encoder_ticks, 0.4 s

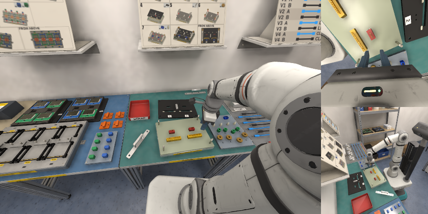R joints 10 -7 131 1 56 -90, 374 -51 86, 0 1 -100, 99 -17 0, 32. Torso joints 312. Base. Camera 6 155 549, 73 4 -68, 6 -100 0
2158,1969,3536,2056,2686,1022,32,312,0,0,2048

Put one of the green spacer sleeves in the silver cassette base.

2315,2044,3489,2049,2660,1023,32,312,0,0,2048
